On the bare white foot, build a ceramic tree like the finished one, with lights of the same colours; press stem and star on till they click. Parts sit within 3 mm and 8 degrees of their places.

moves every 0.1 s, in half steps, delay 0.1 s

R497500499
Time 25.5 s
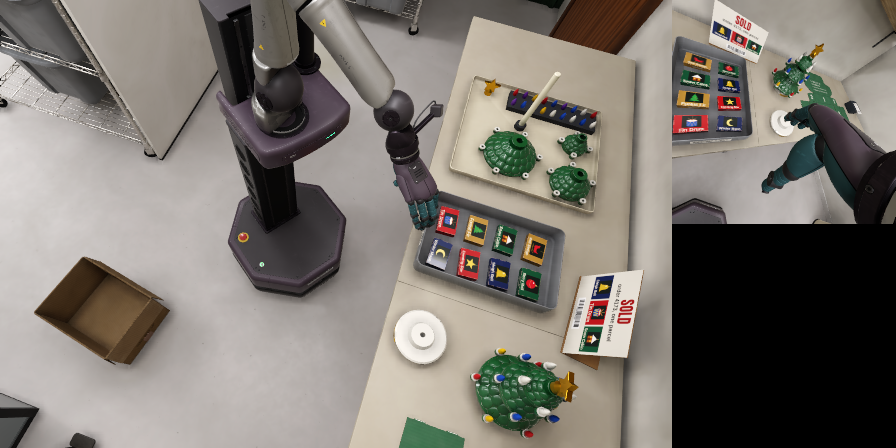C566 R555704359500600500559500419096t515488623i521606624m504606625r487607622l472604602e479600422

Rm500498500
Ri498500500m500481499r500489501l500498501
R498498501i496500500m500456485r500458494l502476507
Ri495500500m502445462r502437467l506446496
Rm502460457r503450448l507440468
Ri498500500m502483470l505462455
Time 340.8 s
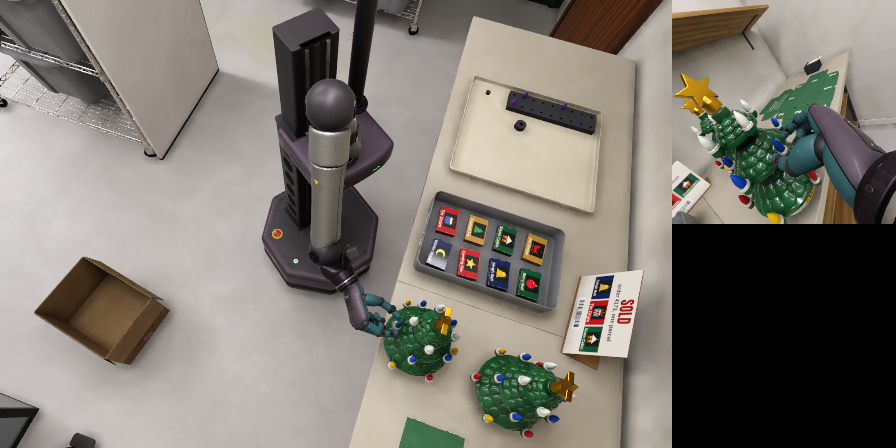C566 R546739297591532474476489404015t515526624i515568626m507543573r490541563l479539557e505655385

R468488510
R442476518r500499501
R415464524r500499501
R398450526
R395438523
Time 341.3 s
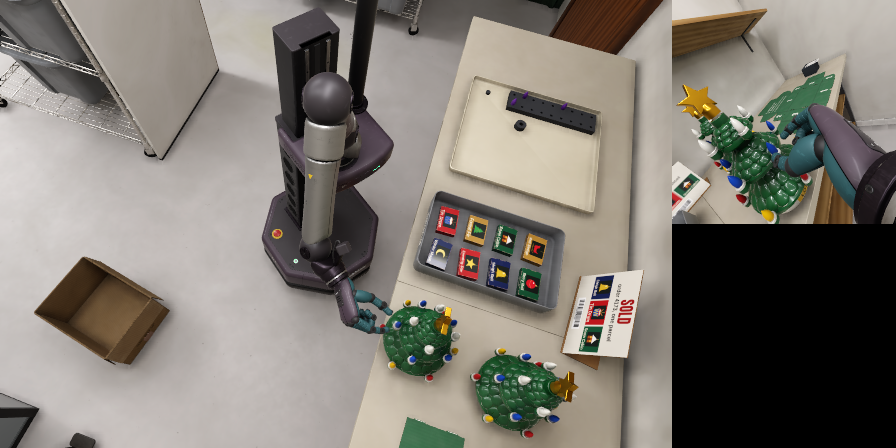C566 R537735299591532473476489404014t515526624i515568625m507543574r490541566l478539559e502653390

R405436517
R422444513
R446460509
R472476505
hold
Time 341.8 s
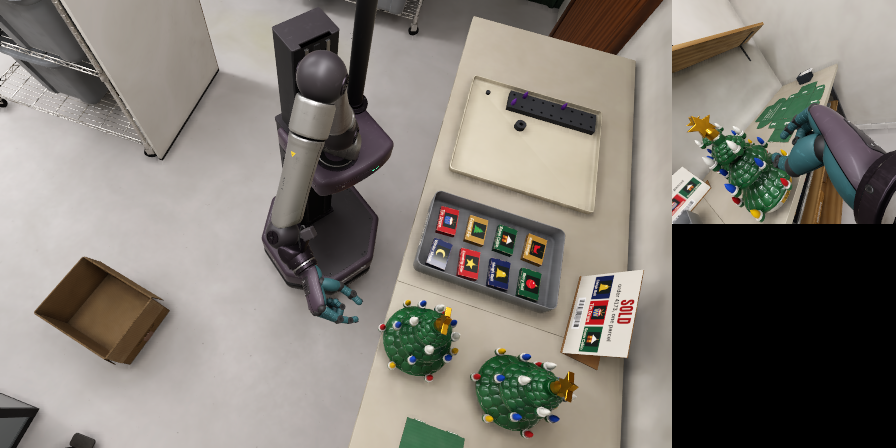C566 R520725302591532473476489404014t515526624i515568625m507543574r490540566l478539559e501650398

hold
hold
hold
hold
hold
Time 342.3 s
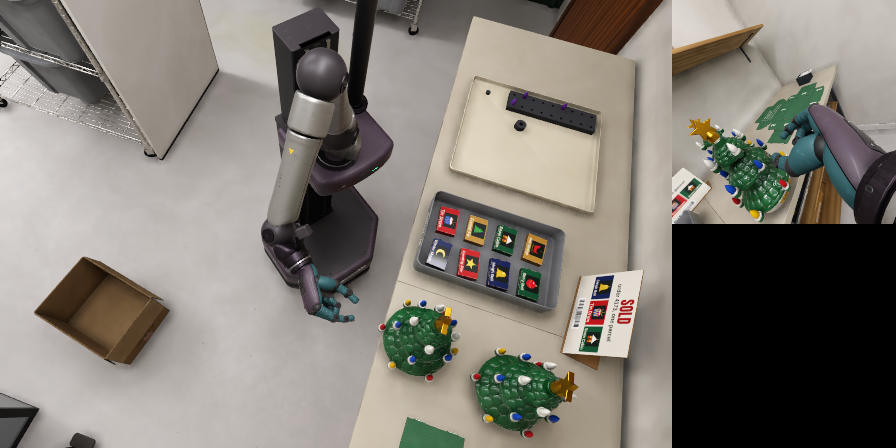C566 R519724302591532474476489404014t515526624i515568625m507543574r490540566l478539559e501650398

hold
hold
hold
hold
hold
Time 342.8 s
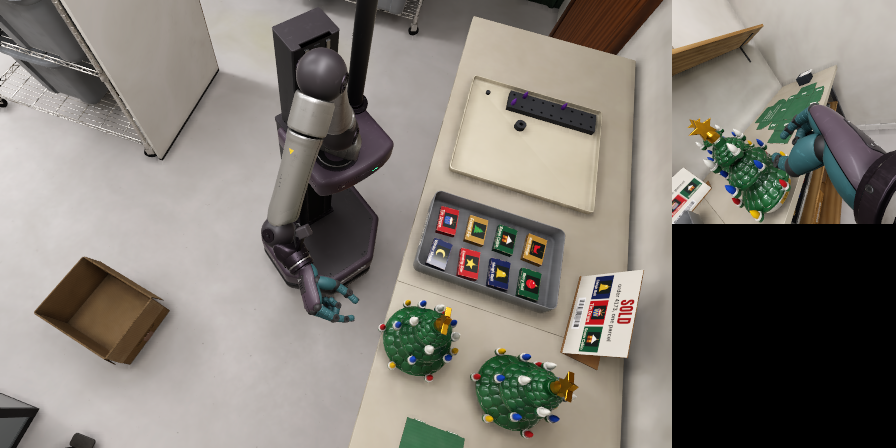C566 R519724302591532474476489404014t515526624i515568625m507543574r490540566l478539559e501650398

done
